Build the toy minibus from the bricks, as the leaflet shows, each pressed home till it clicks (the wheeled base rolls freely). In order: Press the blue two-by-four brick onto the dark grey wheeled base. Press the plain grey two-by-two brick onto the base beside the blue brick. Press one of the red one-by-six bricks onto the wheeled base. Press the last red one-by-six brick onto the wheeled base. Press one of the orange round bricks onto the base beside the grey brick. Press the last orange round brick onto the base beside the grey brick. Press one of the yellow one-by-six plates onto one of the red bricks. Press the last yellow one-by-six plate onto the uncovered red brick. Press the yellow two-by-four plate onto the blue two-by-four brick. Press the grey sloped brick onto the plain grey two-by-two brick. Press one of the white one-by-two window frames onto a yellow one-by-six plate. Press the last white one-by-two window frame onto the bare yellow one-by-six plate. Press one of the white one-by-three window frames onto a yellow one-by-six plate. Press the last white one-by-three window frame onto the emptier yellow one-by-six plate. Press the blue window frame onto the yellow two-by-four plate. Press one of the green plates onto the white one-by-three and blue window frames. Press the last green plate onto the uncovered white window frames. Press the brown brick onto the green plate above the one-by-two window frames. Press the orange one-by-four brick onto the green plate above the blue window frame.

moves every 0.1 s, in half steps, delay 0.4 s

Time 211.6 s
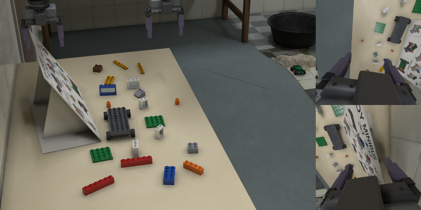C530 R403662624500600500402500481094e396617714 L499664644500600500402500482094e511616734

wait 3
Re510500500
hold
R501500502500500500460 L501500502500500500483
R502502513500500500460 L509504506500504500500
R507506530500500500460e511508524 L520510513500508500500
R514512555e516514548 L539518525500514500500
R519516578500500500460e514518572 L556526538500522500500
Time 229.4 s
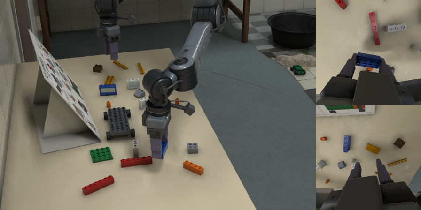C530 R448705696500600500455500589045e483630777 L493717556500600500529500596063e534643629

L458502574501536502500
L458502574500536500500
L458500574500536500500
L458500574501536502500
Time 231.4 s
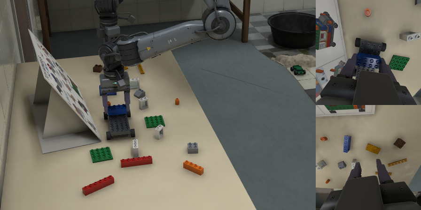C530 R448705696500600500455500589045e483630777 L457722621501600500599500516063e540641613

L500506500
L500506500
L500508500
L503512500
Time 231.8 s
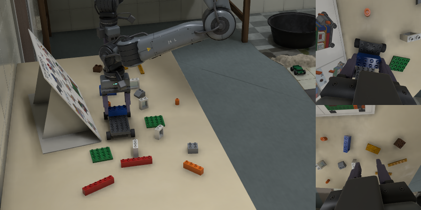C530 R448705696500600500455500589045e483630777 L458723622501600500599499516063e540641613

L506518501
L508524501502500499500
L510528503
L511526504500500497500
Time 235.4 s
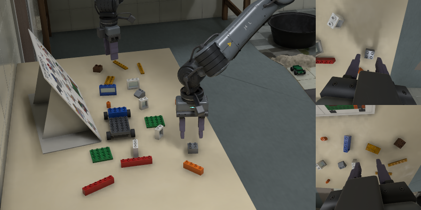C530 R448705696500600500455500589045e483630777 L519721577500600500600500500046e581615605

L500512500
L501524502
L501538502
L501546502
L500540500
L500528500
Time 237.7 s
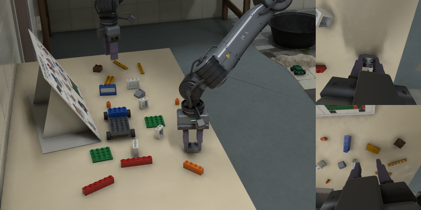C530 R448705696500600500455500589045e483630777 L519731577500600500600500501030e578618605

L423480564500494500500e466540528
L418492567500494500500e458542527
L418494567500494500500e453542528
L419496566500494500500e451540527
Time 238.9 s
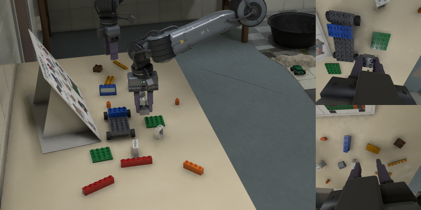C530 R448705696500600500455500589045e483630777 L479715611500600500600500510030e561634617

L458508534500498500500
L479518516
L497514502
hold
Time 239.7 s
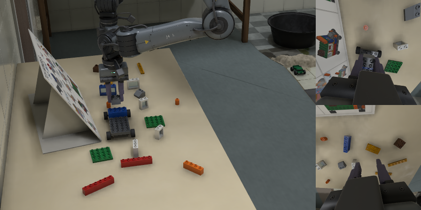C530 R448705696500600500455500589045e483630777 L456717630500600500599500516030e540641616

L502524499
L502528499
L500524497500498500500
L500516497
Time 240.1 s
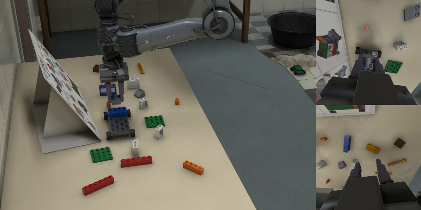C530 R448705696500600500455500589045e483630777 L456717630500600500599500516030e540641615

L500510500
L500506500
L500506500
L503508500
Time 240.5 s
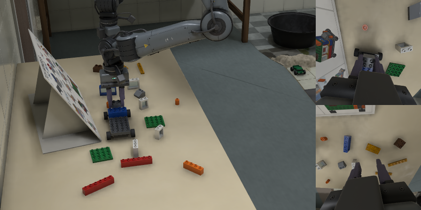C530 R448705696500600500455500589045e483630777 L456722630500600500599500516030e539641612

L503512500
L506516501502500499500
L506516501
hold
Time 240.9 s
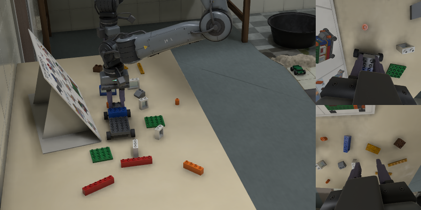C530 R448705696500600500455500589045e483630777 L456724630500600500599500516030e538641611

hold
hold
hold
L504510502
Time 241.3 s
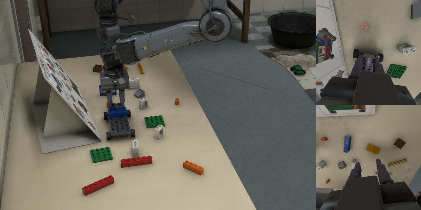C530 R448705696500600500455500589045e483630777 L456724629500600500599500516031e538641611

L501504502500500500510
L501504502500500500509
hold
hold
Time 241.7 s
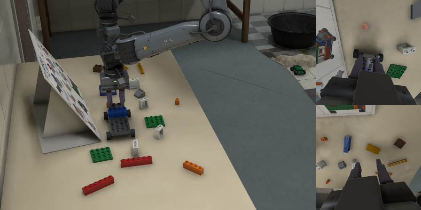C530 R448705696500600500455500589045e483630777 L456724630500600500599500516031e538641611

hold
hold
L499496498
L499484498
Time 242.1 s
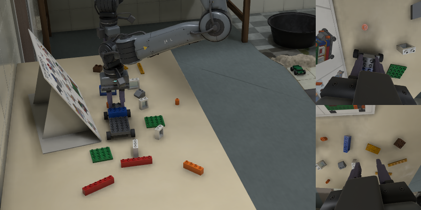C530 R448705696500600500455500589045e483630777 L456724630500600500599500516030e538641611

L498470497
L497454480
L497448457500504500490
L497468442500518500500
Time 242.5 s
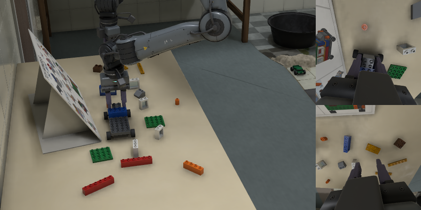C530 R448705696500600500455500589045e483630777 L456725630500600500599500516039e538641611

L495492434500530500500
L494504416500534500500
L492506400500536500500
L492508393500536500500
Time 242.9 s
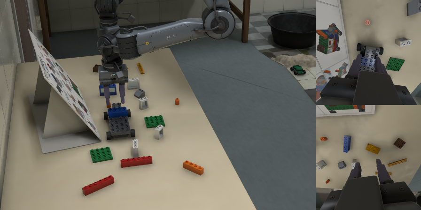C530 R448705696500600500455500589045e483630777 L456715625500600500599500515039e541641618

L492508393500534500500
L492508393499534498500e466498448
L492508393497534500500e469492436
L493508395500536500500
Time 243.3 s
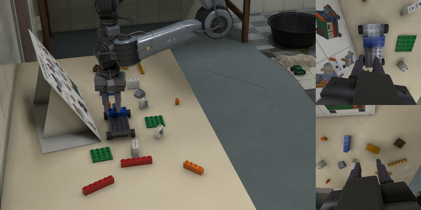C530 R448705696500600500455500589045e483630777 L455715607500600500599500490029e536642618

L494508392500536500500
L492508393500534500500
L493508395500534500500
L492508393500534500500
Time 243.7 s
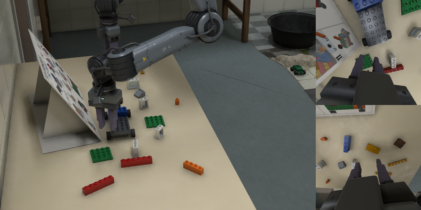C530 R448705696500600500455500589045e483630777 L453717583500600500593500464029e528642607

L492508396498534501500e465462434
L494506402498532501500e463464445
L495506414500530500500e460464450
L495504436500522500500
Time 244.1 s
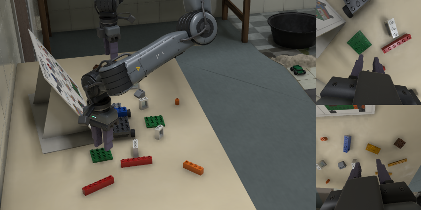C530 R448705696500600500455500589045e483630777 L451719560501600500580500440029e521636588

L497502460498512501500
L500502483500506500500
L500502497500502500500
hold
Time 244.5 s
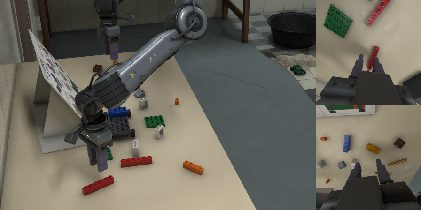C530 R448705696500600500455500589045e483630777 L450721538501600500563500422029e512627575

hold
hold
hold
L501510502
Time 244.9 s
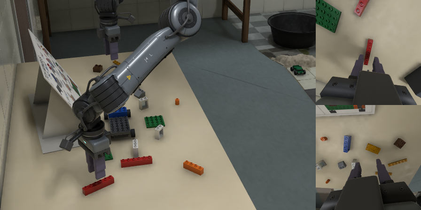C530 R448705696500600500455500589045e483630777 L449721533500600500558500418029e509625572

L501522502
L500538503500498500500
L500546503
L501540502
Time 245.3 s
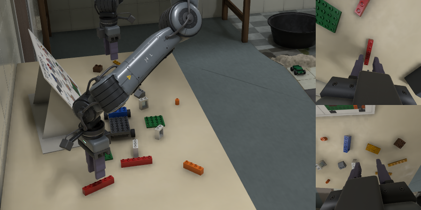C530 R448705696500600500455500589045e483630777 L449721533500600500558500419029e510625572

L502526499
L500514497
hold
hold
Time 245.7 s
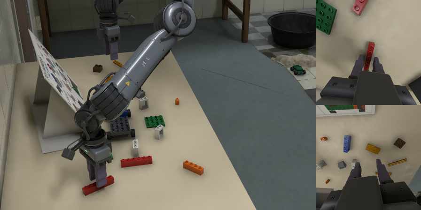C530 R448705696500600500455500589045e483630777 L450730533500600500559500419029e506625573

L500500500500500500471
L500500500
hold
hold
hold
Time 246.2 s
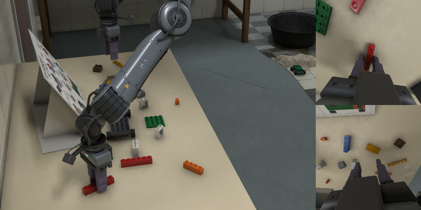C530 R448705696500600500455500589045e483630777 L450732533500600500559500419029e503625573

hold
hold
hold
L500486500
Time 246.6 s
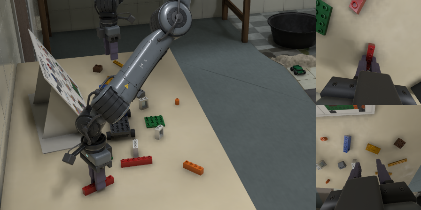C530 R448705696500600500455500589045e483630777 L450732533500600500559500419015e503624573

L500470503
L505450514
L506438528500498500500e553516510
L509448538500490500500
L511466547502478499500
L515482556502470499500
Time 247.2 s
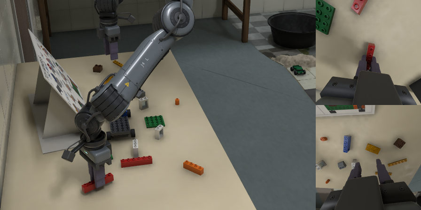C530 R448705696500600500455500589045e483630777 L449729533500600500559500419015e506625573

L515494564500466500500
L517500575500464500500
L517500582500462500500
L518500584502462499500e531532571
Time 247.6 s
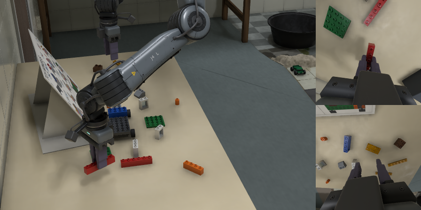C530 R448705696500600500455500589045e483630777 L451718541500600500565500424015e516629577

L521502584502464499500e530530575
L520502586500464500500e534524575
L518500584500464500500
L518500584500464500500
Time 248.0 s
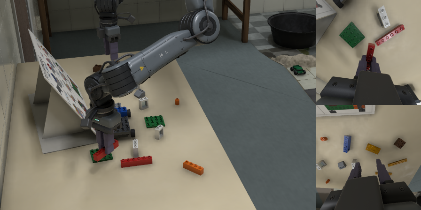C530 R448705696500600500455500589045e483630777 L455717557500600499583500445015e524635588

L518500584500464500500
L520500586500462500500
L518500584500464500500
L518500577500466500500
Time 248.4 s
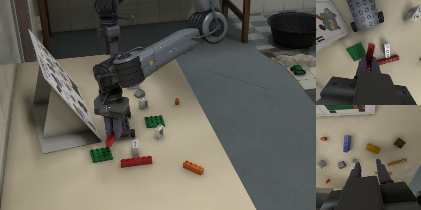C530 R448705696500600500455500589045e483630777 L459717576500600500595500470015e532641604

L516500568501470502500
L510500550501480502500
L506500531500488500500
L501500512500494500500
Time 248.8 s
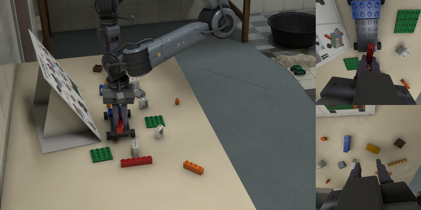C530 R448705696500600500455500589045e483630777 L463717594500600499600500498015e541641616

L500500503
hold
hold
L502512499
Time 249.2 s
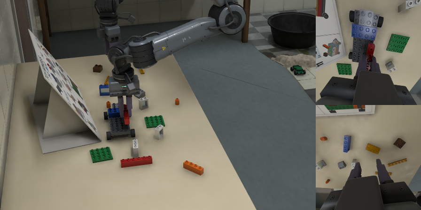C530 R448705696500600500455500589045e483630777 L466717606500600500599500515015e548639619

L500524500
L498528501
L500526503
L501518502
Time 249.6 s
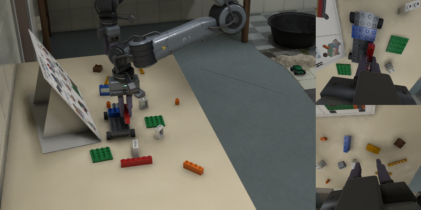C530 R448705696500600500455500589045e483630777 L466717606500600500599500516015e548639619

L500510500
L500506500
L500506500
L503510500
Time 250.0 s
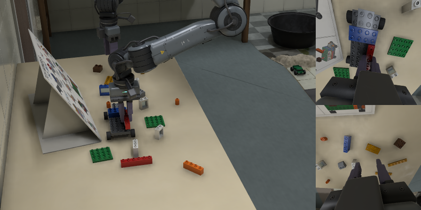C530 R448705696500600500455500589045e483630777 L466723607500600500599500516015e548639613

L504514502
L505520504502500499500
L508524504
hold
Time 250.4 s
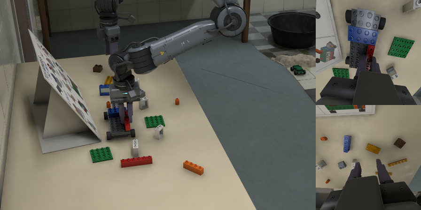C530 R448705696500600500455500589045e483630777 L466724606500600500599500516015e547639612

hold
hold
hold
hold
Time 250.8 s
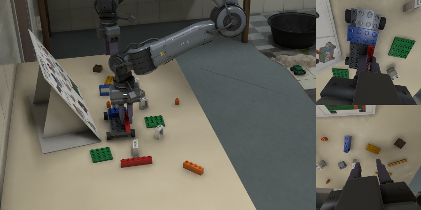C530 R448705696500600500455500589045e483630777 L466724606500600500599500515015e547638612

hold
L505512504
L502506503500500500510
L501504502500500500509
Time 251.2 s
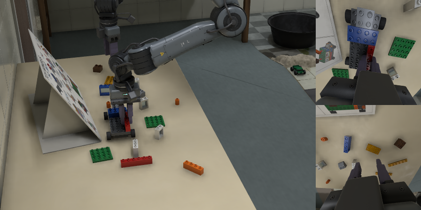C530 R448705696500600500455500589045e483630777 L466724606500600500599500515015e547639612

hold
hold
hold
hold
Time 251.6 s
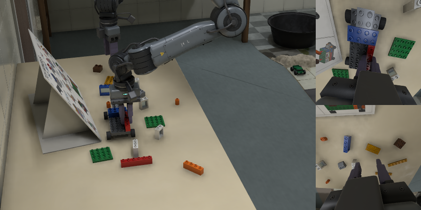C530 R448705696500600500455500589045e483630777 L466724607500600500599500515015e547639612

R500500500500500500485 L499496498
R503502500500496500500 L499486498
R505504504500492500500 L498476497
R513508508500484500500 L496468485500496500500
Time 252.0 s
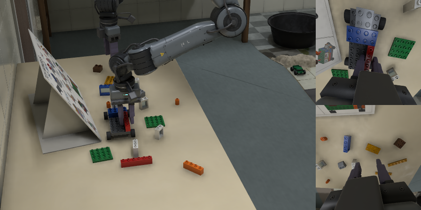C530 R448705696500600500455500589045e483630777 L466725607500600500599500515024e547639611

R517512510500476500500 L491464469500490500500
R521514512500470500500 L490476450500480500500
R524514512500468500500 L486488435500470500500
R527516512500468500500 L485494424499466498500
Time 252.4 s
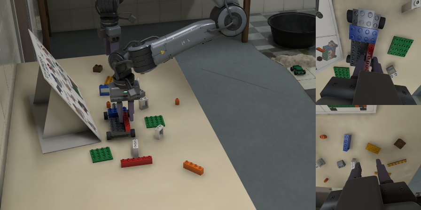C530 R449706697500600500451500587036e483630777 L466721606500600500599500516024e548639613

R527516512500466500500 L483496418499466498500
R527516512500466500500 L482496413500466500500
R527514512499466498500 L483496415500466500500
R527514512499466498500 L485496424500470500500
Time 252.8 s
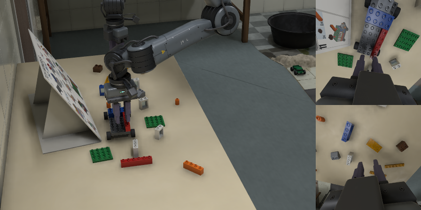C530 R454709699500600500432500573030e476628782 L463716594500600500594500533024e542641621

R527516512500468500500 L488498434500474500500
R524514512500470500500 L489498453500480500500
R521512512500474500500 L493498470497488500500
R516508508502482499500
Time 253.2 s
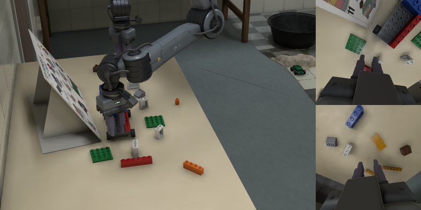C530 R460712702500600500415500553030e465626786 L459716575500600500583500556024e531643621

R509506506502488499500 L500500497
L502500499500500500500
hold
hold
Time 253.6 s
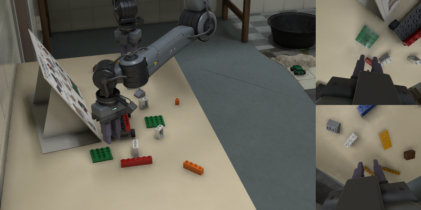C530 R465715705499600500406499534030e455625787 L457715566500600500575500566024e524643617

R502500499
hold
B500500501
B500500508
B500500520
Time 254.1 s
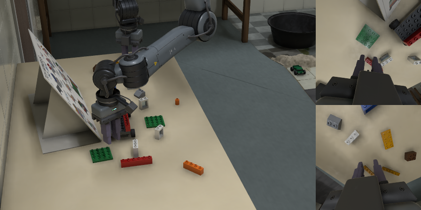C530 R465715705500600501405500531030e454625787 L458715566500600500575500566024e525643616

B500500535
B500500548
B500501559
B500501566
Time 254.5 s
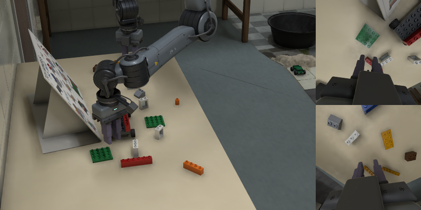C530 R465715705500600501405500530030e453625786 L459715566500600500574500567024e525643617

B500501570
B501501571
B501501570
B500500565
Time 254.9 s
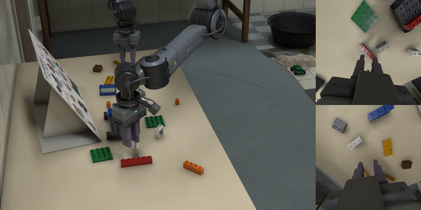C530 R463715699500600501401500516030e439625779 L475715561500600500564500577024e534643620

B500500556
B500500545
B500501532
B500501517
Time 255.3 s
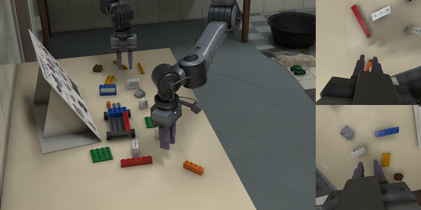C530 R460715690500600501400500495030e420625762 L503715557500600500546500589024e547643628

hold
hold
R496500495500496500500 L488502501500496500500 B500500500
R496502488500490500500 L473502501500492500500
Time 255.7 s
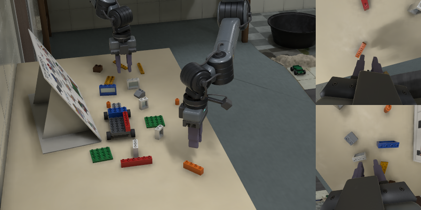C530 R460715684500600501402500480030e410625750 L521715559500600500533500594024e555643636

R490504477500482500500 L448504501500484500500
R485504466500474500500 L426506501500476500500
R481504462500468500500 L408508502500472500500
R481506459500464500500 L402508504500470500500
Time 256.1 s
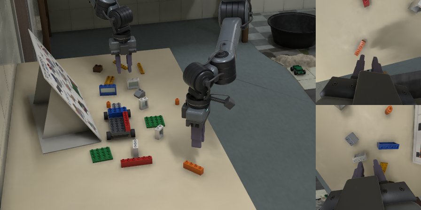C530 R460715683500600501402500478030e410625749 L521715559500600500531500595024e555643636

R480506457500464500500 L398508504500468500500
R482506456500464500500 L400510503500468500500
R482506456500464500500 L407508503498472501500
R479506456500464500500 L418506502498476501500
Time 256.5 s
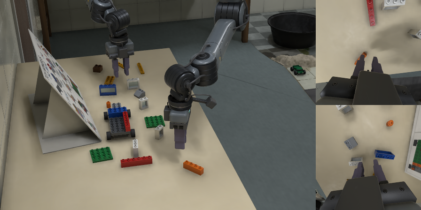C530 R457716677500600500408500461030e413628746 L506717560500600500515500599024e552643632

R480508457500464500500 L440504503501482502500
R480506457500464500500 L464502502501488502500
R483506458500464500500 L486502501
R483506458500466500500
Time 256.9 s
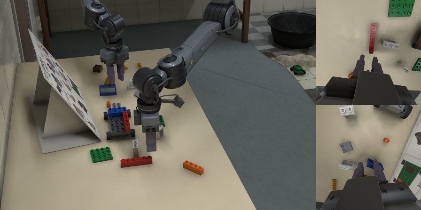C530 R453718667499600500423500437030e416633740 L485719560501600500492500600024e543642625

R483506460500468500500
R483506465500472500500
R489504476500480500500
R494502485500486500500 L500500500
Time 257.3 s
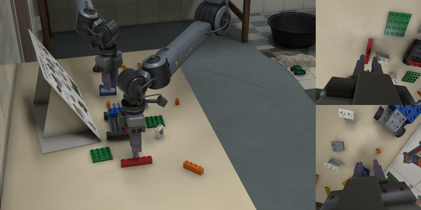C530 R449719658500600500443500418030e416636731 L476720561500600500482500598024e537641622

hold
R499500498
hold
hold
